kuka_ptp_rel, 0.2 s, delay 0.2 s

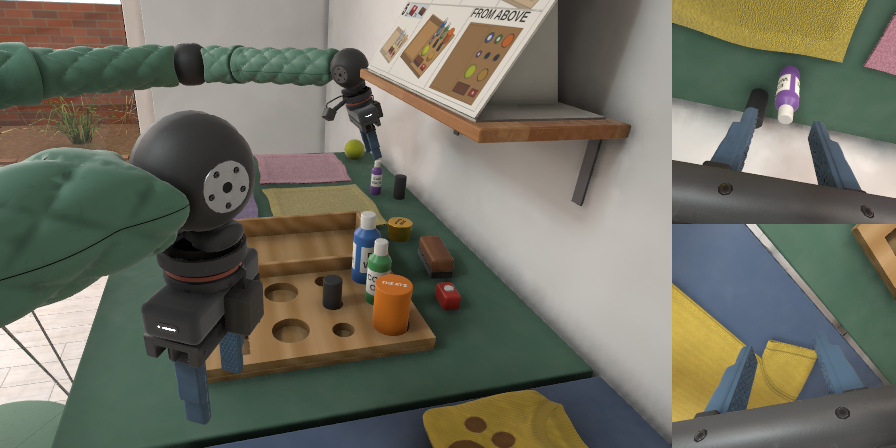R joints 98 88 -90 120 -86 96 -118, 574 -554 131, 0 0 -100, 50 86 0, 54. L joints 90 35 -85 83 74 -81 49, 974 168 119, 34 -1 -94, 1 100 0, 49. Torso joints 527. Base. Camera 587 -893 460, 24 86 -44, 97 -25 4

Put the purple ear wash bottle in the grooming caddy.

L: PTP_REL {A1 -1.00, A2 -0.39, A3 -0.08, A4 -0.97, A5 -0.68, A6 0.92, A7 -0.42}
